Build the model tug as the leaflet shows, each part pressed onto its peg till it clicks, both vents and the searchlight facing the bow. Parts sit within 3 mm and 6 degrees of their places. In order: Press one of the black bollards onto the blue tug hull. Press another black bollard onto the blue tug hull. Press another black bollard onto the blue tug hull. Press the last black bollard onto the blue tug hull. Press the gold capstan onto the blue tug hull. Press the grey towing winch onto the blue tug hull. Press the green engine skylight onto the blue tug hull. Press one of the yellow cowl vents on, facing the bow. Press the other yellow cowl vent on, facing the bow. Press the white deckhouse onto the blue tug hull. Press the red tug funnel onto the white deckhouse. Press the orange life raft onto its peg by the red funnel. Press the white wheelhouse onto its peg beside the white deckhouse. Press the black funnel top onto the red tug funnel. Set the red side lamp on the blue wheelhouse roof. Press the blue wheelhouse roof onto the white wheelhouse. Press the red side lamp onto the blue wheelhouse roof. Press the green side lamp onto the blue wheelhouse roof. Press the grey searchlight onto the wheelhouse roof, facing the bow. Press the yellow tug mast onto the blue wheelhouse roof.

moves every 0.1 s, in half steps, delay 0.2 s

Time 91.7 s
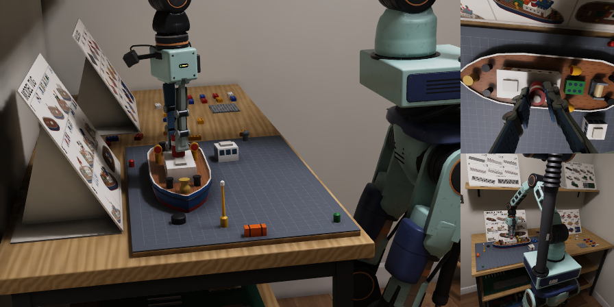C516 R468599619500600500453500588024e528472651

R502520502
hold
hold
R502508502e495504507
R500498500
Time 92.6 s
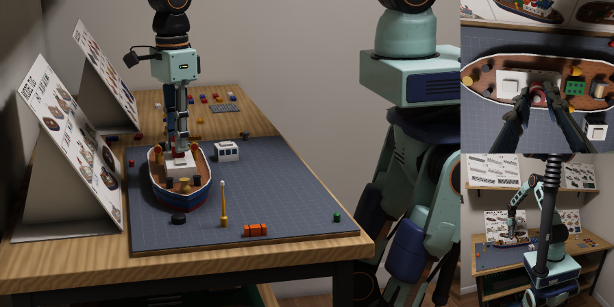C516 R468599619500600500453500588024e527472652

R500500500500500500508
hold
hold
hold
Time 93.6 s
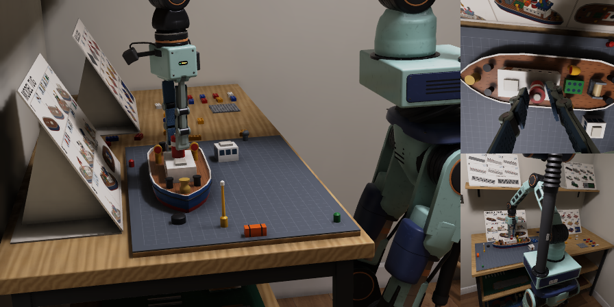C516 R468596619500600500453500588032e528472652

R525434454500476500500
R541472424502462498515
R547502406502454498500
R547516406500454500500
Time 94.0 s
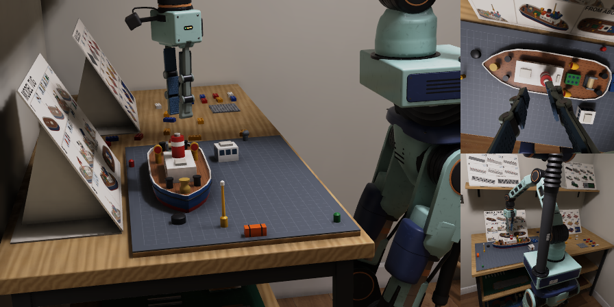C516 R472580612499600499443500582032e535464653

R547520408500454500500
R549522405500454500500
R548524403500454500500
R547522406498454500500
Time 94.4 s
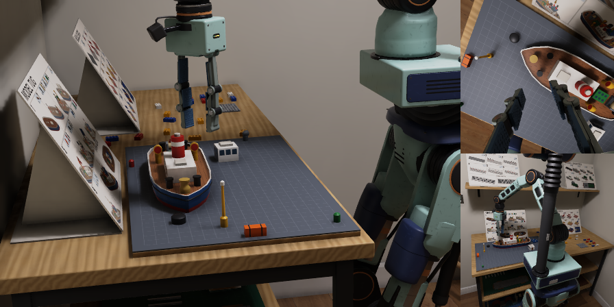C516 R481583594500600500421500561047e535467645

R548520410498454500500
R549522407500454500500
R547524408500454500500
R546528410498456500500
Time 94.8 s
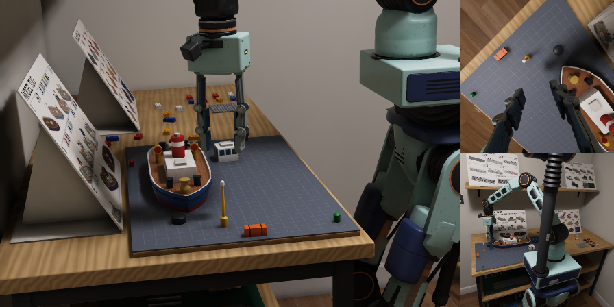C516 R491588573500600500405500530047e534472635

R540542420498460500500
R534560433498466500500
R520572459498480500500
R507572484
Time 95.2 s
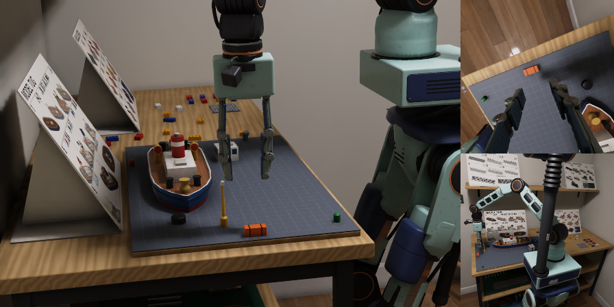C516 R502596552500600500400500494047e533481623

R500556498
R500536500498500500500
R498518502
hold
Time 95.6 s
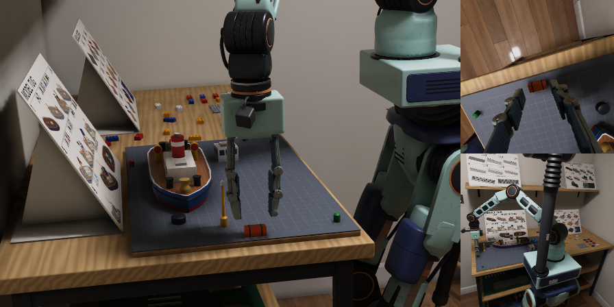C516 R504610548500600500401500488047e531491616

hold
hold
R500512500
R500526500
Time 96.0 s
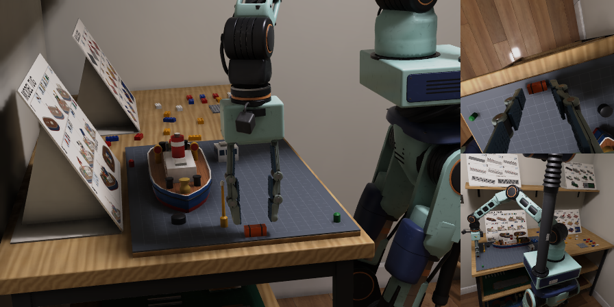C516 R503611549500600500401500488047e531492616

R500528500
R500520500
R500510500
hold
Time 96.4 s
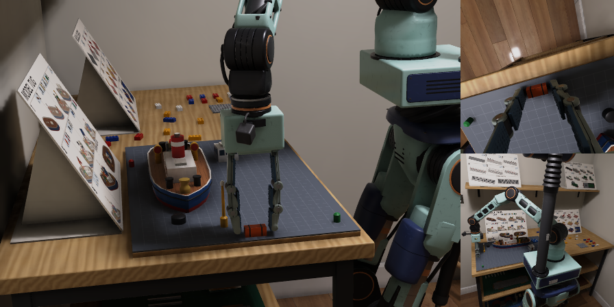C516 R503615549500600500401500488047e530494615

hold
R500500500500500500460
R500500500500500500460
R500500500502500500460
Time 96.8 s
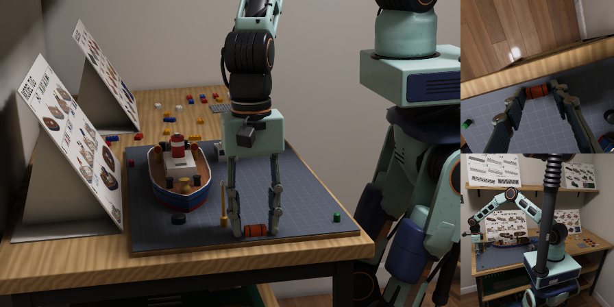C516 R503617549500600500401500488047e530495614

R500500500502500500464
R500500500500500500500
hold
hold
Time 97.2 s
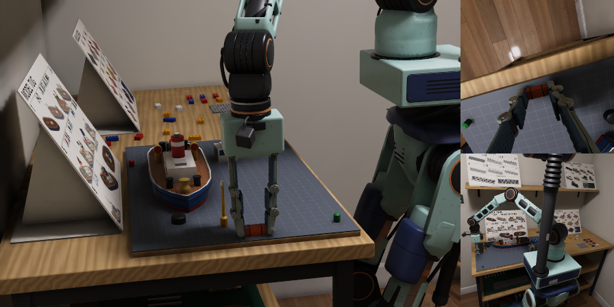C516 R503617549500600500401500488035e530495614

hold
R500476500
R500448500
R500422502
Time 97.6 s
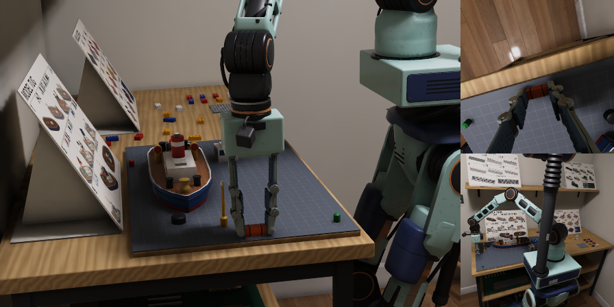C516 R503616549500600500401500488035e530495614

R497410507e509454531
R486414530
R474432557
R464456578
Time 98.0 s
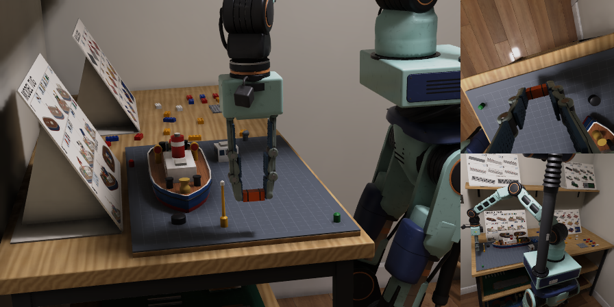C516 R503599550499600500401499488036e532486619

R460476589
R457486591
R455486592
R455488592502498500500
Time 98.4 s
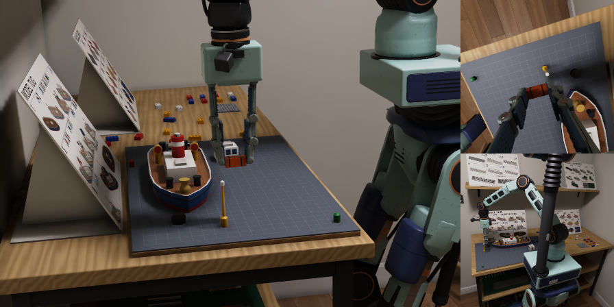C516 R495590567500600499401500488035e532476632

R457488591
R457488591
R457488593
R457488593
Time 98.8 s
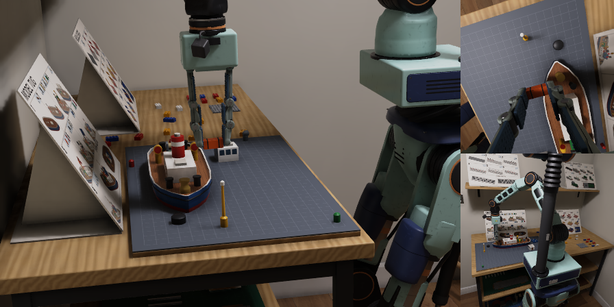C516 R487588585500600500401500487035e531471645

R455488594
R457488591
R457492591
R458510589
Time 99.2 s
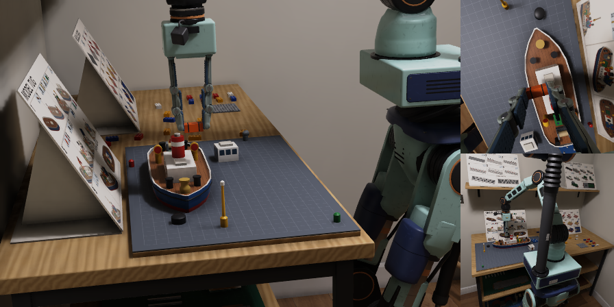C516 R476585608500600500401500487035e531468656

R462530578500498500500
R474550551
R490560521
R499554504
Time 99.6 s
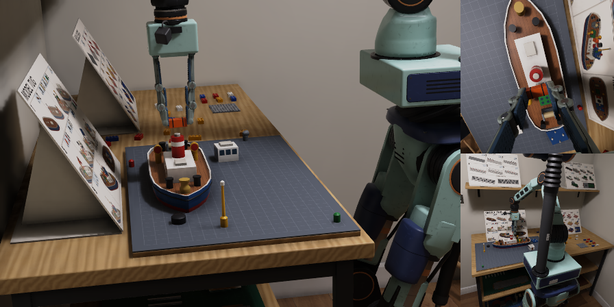C516 R468589626500600500401500487035e529469666

R500536498e485518499
R500518500e493510504
hold
hold
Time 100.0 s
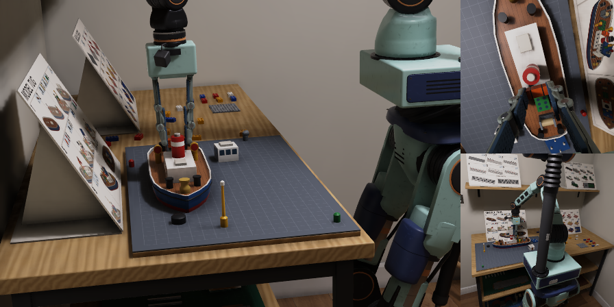C516 R467599627500600500401500486035e524474666

hold
R500504498
R500508498
R500510498
R500510500
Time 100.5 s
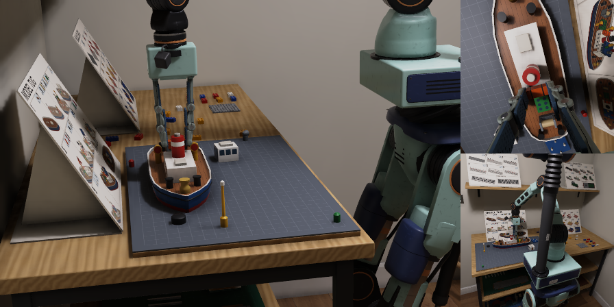C516 R467599627500600500401500486035e523475666

hold
hold
hold
R500500500
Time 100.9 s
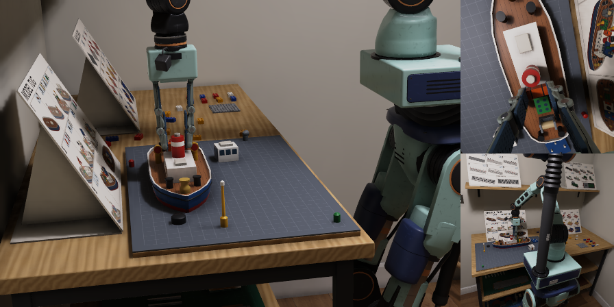C516 R467600627500600500401500486035e523475666

R500502500
R502512500
R504522499
R504522499
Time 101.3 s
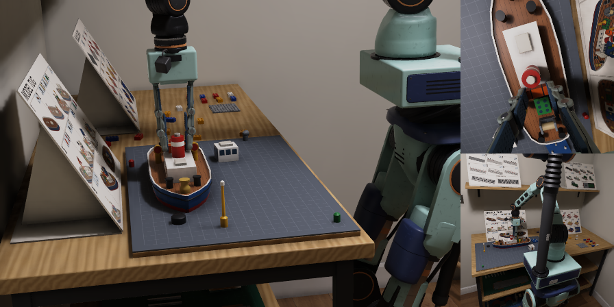C516 R467601627500600500401500486035e523475666

hold
hold
R504524499
hold
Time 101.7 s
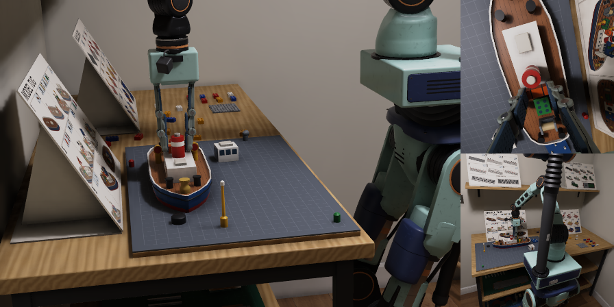C516 R467601627498600500401498486035e523475666

hold
R502512500
R500500500
R500496500
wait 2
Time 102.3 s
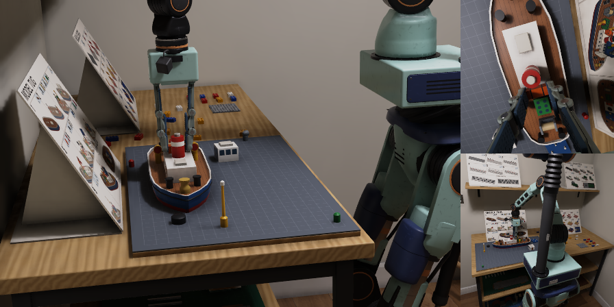C516 R467601627499600500401499486035e523475666

R500498500500500498510
R500500500500500498508
hold
hold
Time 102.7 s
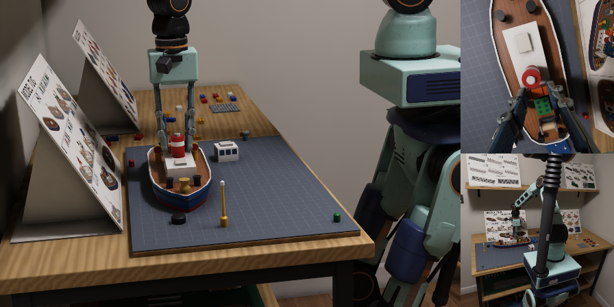C516 R467601627499600500401499486036e523475666

hold
R503476503500506500500
R508456510500514500500
R521460528500534500500
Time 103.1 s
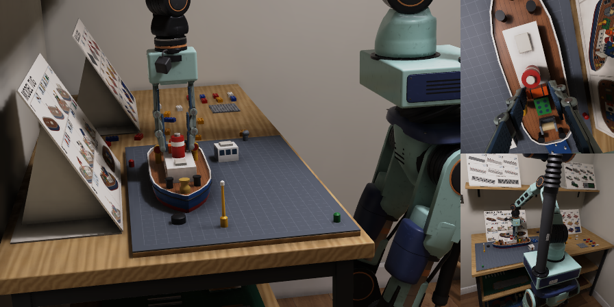C516 R467601627500600500401500487043e523475666

R532480544500554500515
R536498552500562500500
R536508553500564498500
R536514553500566498500
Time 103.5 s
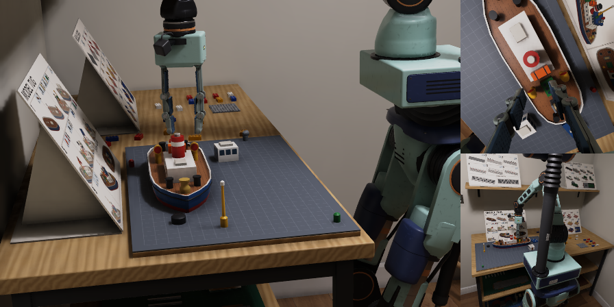C516 R471594632499600500401499511044e530468667

R536516553500566500500
R538516551502564500500
R536516553502564498500
R536518552500564498500
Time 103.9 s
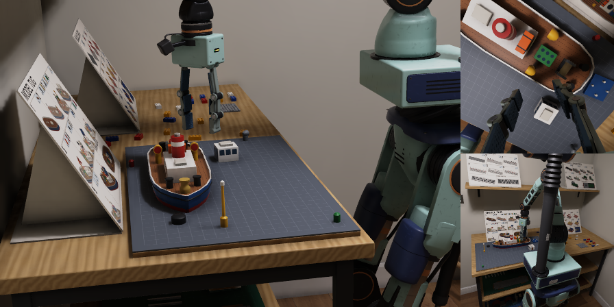C516 R479597644499600500418500557058e535463668

R536518552500562500500
R533520546500556500500
R525522538500546500500
R518524527502532500500
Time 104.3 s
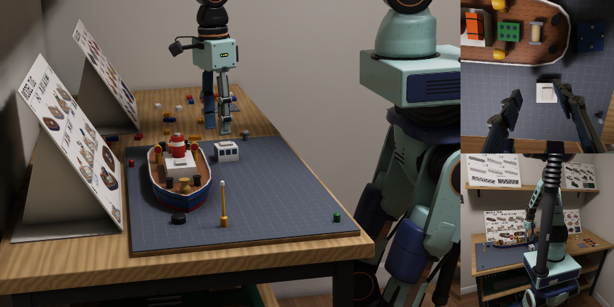C516 R488601657500600500459500591058e539460669

R512524516502518500500
R505516505500508500500
hold
R500500500
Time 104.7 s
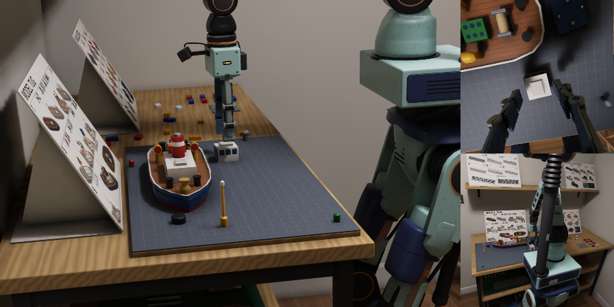C516 R492605661499600500479500598058e538461669

hold
R498502500
R498514500
R500528500
R500536500
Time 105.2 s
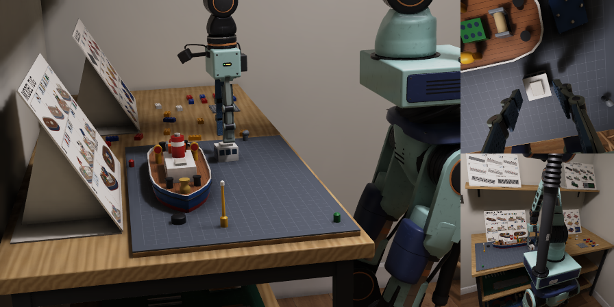C516 R492607662499600500480500598058e538461669

R500536500
R500528500
R500520500
R500510500
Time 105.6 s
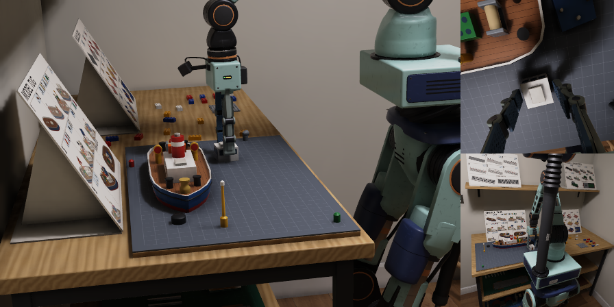C516 R492613662500600500479500598058e533465668

hold
hold
R500500500502500500460
R500500500502500500460
R500500500500500500460
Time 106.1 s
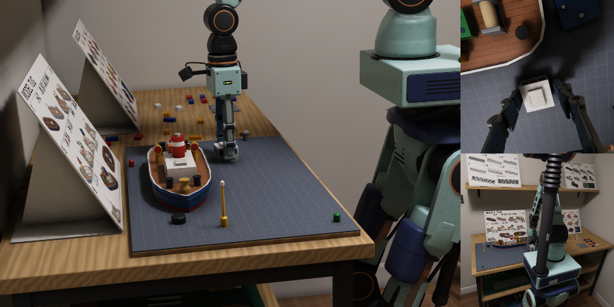C516 R492616662500600500480500598058e531467668

R500500502500500500460
R500500500500500500490
R500500500500500500490
R500500500500500500490
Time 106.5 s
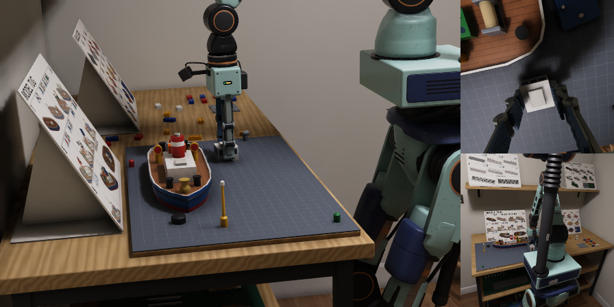C516 R492616662500600500480500598045e531467667

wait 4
R499476496500498500500
R495452489500492500500
R489436468500476500500
R480432447500458498500
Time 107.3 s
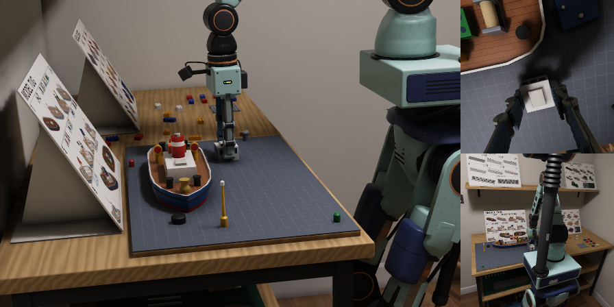C516 R492614661500600500479500598045e532466667

R473440432500446498500
R469448423500440500500
R468454419500440500500
R467454417498438500500
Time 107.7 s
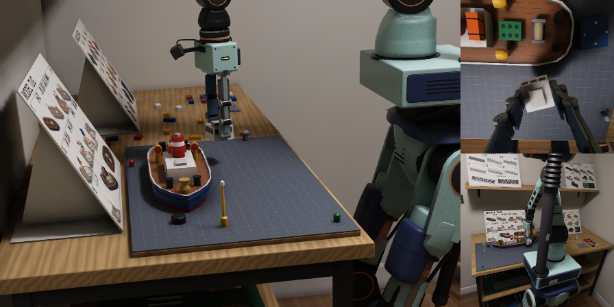C516 R488600651500600500453500588045e539460666

R470458421498438500500
R470458421498438500500
R470458421500440500500
R468458419500440500500
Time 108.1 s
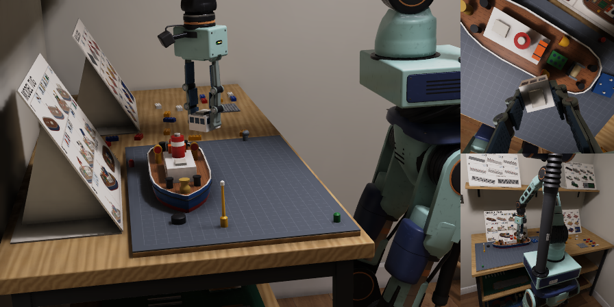C516 R481590634500600500418500557045e538461663

R468462419500438500500
R471476422498440500500
R476514438498452500500
R482552455498466500500
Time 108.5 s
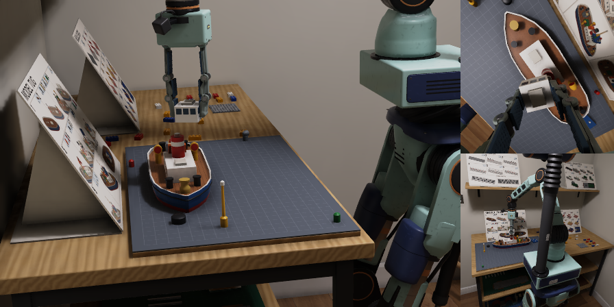C516 R475582618500600501402500520045e534465660

R491570477498482502500e461540488
R497568495
R500554502
R500536500
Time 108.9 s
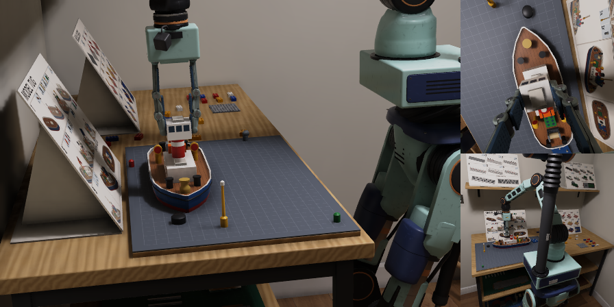C516 R470589606500600500401500487045e525473656

R500516500
hold
hold
hold
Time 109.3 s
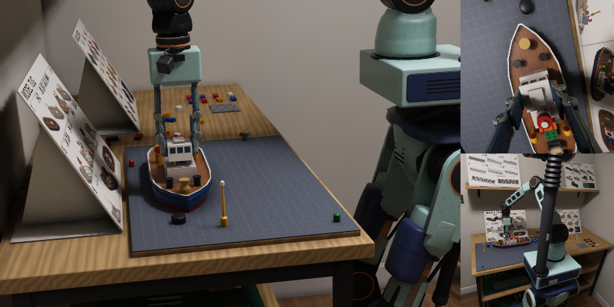C516 R470598606499600500401499487045e522477655

R500504500502500498500
R502508500
R500510500
R500510500
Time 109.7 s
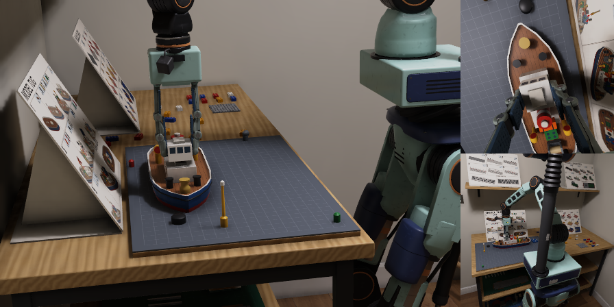C516 R470598606499600500401499487045e522477655

R500506500
hold
hold
hold
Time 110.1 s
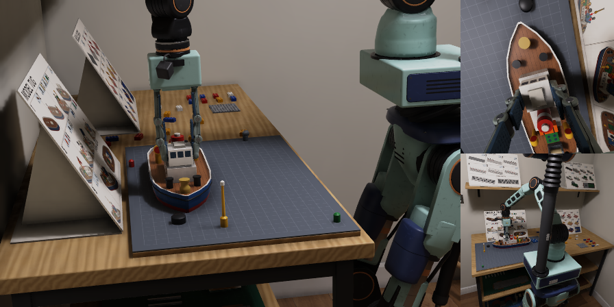C516 R470600606500600500401500487045e521478654

R501512504
R501522506
R502520508
hold
hold
